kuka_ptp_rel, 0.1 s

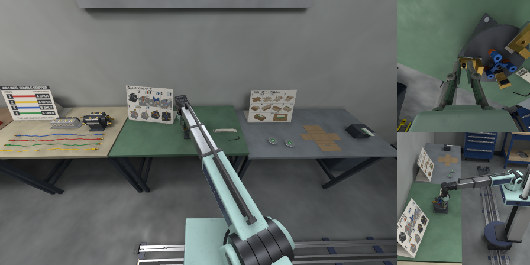R joints -21 91 154 154 0 -91 166, 768 271 110, 0 0 -100, 57 -82 0, 13. Torso joints 691. Base. Head -1 47. Camera 35 169 821, 68 -1 -73, -2 -100 0

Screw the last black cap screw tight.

PTP_REL {A1 0.00, A2 0.00, A3 0.1, A4 0.1, A5 0.00, A6 -0.02, A7 -12.22}
